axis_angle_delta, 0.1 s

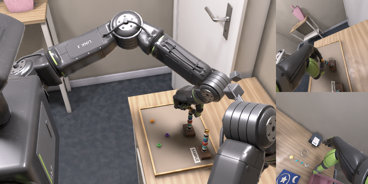R 573 -195 304, 0 0 -100, 100 0 0, 96, tips 15 -12 123, 21 106 124, 4 106 125, -13 107 122, -28 104 102. L 517 184 113, 0 0 -100, 38 -92 0, 2, tips 18 -34 105, 19 -58 107, 6 -44 72, -10 -40 64, -21 -39 57. Base. Camera 271 -485 853, 9 73 -67, 98 -17 -5

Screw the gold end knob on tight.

right position: 0.0 0.0 0.0
left position: -0.1 0.1 0.0; rotation: 0.00 0.01 -1.00 11.5; gripper: 0.0; thumb: 0.0 -0.2 -0.1; index: 0.0 0.3 0.0; middle: 0.0 0.0 -0.3; ring: 0.0 0.0 -0.3; little: 0.1 0.0 -0.2
base: 0.0 0.0 0.0
